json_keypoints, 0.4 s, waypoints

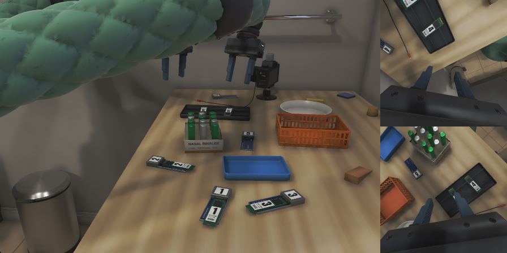R 888 99 131, -32 -16 -93, -44 90 0, 52. L 739 254 133, -2 14 -99, -98 -20 -1, 53. Base. Camera 326 -696 359, 41 83 -37, 89 -45 -2
{"right": {"points": [926.9, 118.7, 243.1, 904.5, 67.1, 131.1, 872.5, 131.8, 131.0]}, "left": {"points": [741.7, 236.9, 251.4, 703.5, 247.0, 132.3, 775.0, 261.5, 132.9]}, "base": [0.0, 0.0, 0.000]}

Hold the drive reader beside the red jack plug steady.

{"right": {"points": [881.4, 225.2, 203.6, 869.2, 171.4, 93.9, 830.1, 205.7, 93.8]}, "left": {"points": [720.3, 309.7, 250.8, 706.8, 273.2, 131.5, 758.4, 324.8, 132.2]}, "base": [0.1, 0.1, 0.000]}
